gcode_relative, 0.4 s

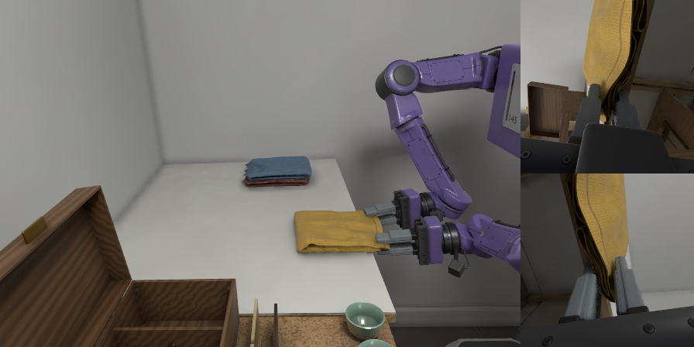R 447 -48 810, 99 9 -14, 14 0 99, 20. L 448 79 809, 98 -11 -14, -14 0 -99, 18. Base. Camera 665 847 1289, 6 -93 -36, -100 -4 -5

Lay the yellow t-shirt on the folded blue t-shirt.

T1 G91 G1 X1.2 Y-0.2 Z-0.3 A0.0 B0.0 C0.0 S8.1
T2 G91 G1 X0.5 Y0.0 Z0.0 A0.0 B0.0 C0.0 S7.8
